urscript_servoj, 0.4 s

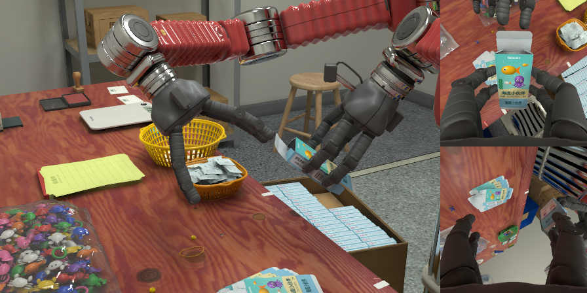R joints 80 23 -63 56 -68 104 44, 567 -101 199, -45 54 -71, -86 -5 51, 126, tips 18 -74 147, 18 74 147, -18 74 147, -18 -74 147. L joints 98 21 -97 128 -126 74 -12, 432 -54 193, 47 -33 -82, -57 -82 0, 52, tips 18 34 146, 18 -34 147, -18 -34 147, -18 34 146. Torso joints 382. Camera 911 577 541, -41 -83 -38, -90 44 -1
servoj([1.3897, 0.4039, -1.1004, 0.9818, -1.1928, 1.8178, 0.7627]) # right
rq_move(0) # right
set_thumb([0.018, -0.074, 0.147]) # right
set_index([0.018, 0.074, 0.147]) # right
set_middle([-0.018, 0.074, 0.147]) # right
set_ring([-0.018, -0.074, 0.147]) # right
servoj([1.7177, 0.3734, -1.6902, 2.2384, -2.1915, 1.2978, -0.2014]) # left
rq_move(149) # left
set_thumb([0.018, 0.034, 0.146]) # left
set_index([0.018, -0.034, 0.147]) # left
set_middle([-0.018, -0.034, 0.147]) # left
set_ring([-0.018, 0.034, 0.146]) # left
set_torso([0.382])

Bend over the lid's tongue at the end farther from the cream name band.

servoj([1.3783, 0.3898, -1.0990, 0.9388, -1.1774, 1.8318, 0.7432]) # right
rq_move(180) # left
set_thumb([0.018, 0.028, 0.146]) # left
set_index([0.018, -0.026, 0.146]) # left
set_middle([-0.018, -0.026, 0.146]) # left
set_ring([-0.018, 0.026, 0.145]) # left
